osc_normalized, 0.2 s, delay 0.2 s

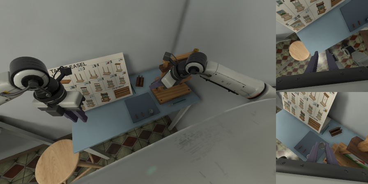R 462 -260 908, 49 27 -83, 48 -88 -1, 26. L 401 129 927, 0 0 -100, -38 -92 0, 30. Base. Head -23 53. Camera 139 -29 1352, 56 -24 -80, -39 -92 0

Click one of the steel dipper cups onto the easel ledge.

[-0.005, -0.199, 0.040, -0.011, -0.006, -0.196, 1.00, 0.000, 0.000, 0.000, 0.000, 0.000, 0.000, 0.53, 0.000, 0.000, 0.000, 0.000, 0.000]
